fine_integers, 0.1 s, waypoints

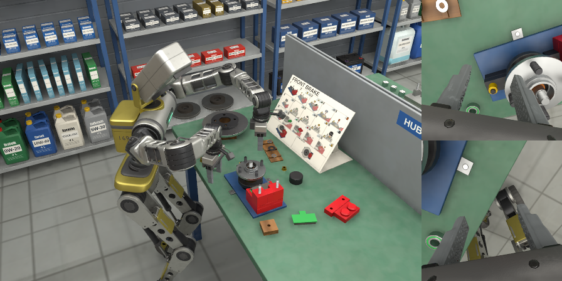R 310 -143 103, 0 -1 -100, -33 -94 1, 64. L 487 5 162, 0 -1 -100, -2 -100 1, 52. Base. Camera 508 -1359 1149, -14 80 -58, 99 13 -5
30959,-14278,10262,30897,-5283,35,6374,48711,533,16150,31338,-299,-6,5190,0,0,0

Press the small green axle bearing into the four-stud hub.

29800,-5577,8702,30995,-5428,27,6374,51591,8282,14666,31251,2830,-8,5190,3,0,0
